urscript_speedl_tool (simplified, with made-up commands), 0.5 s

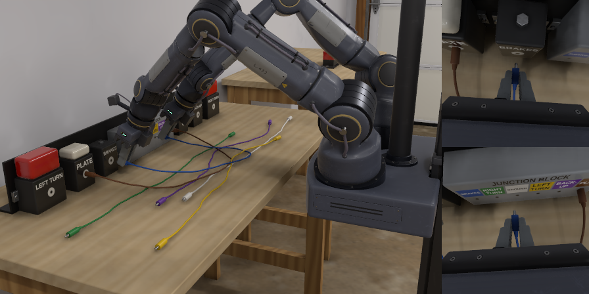R -177 457 1448, -51 83 25, 44 0 90, 12. L -271 481 1303, -41 89 20, 43 0 90, 12. Base. Camera 530, -1 33 95, 100 2 0

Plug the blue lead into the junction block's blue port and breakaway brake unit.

right: speedl(in_tool([0.000, 0.000, 0.000, 0.00, 0.00, 0.00]), a=5)
right: rq_move(255)
left: speedl(in_tool([0.037, 0.002, 0.017, 0.00, 0.00, 0.00]), a=5)
left: rq_move(255)
set_base([0.000, 0.000, 0.000])
